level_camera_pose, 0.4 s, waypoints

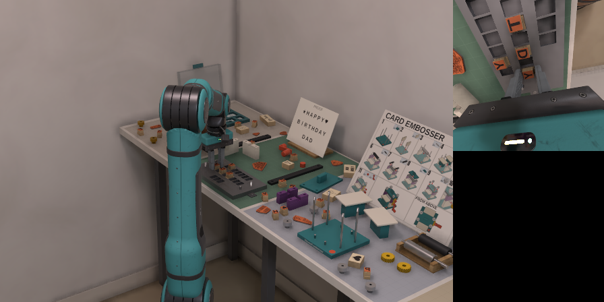R -31 1075 2252, 0 100 0, -82 0 -57, 27. Camera 1904, 0 41 91, 100 0 0
R492769813500600500418500443027

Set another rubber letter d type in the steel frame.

R495757817500600500418500443027
